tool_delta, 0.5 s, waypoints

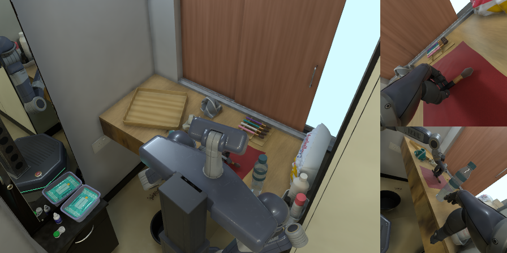R 324 1332 743, -6 95 30, -19 -31 93, 96, tips 15 -12 123, 21 106 124, 4 106 125, -13 107 122, -28 104 102. L 163 1405 1128, 9 99 11, -59 14 -79, 10, tips 15 -34 124, 21 -59 125, 4 -59 125, -13 -57 121, -28 -55 109. Base. Camera 2235, -1 72 70, 100 1 0

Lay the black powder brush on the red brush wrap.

R500500500500500500500 L501501508499505506490t500486495i500509497m500503499r500501500l500500500 B500500500
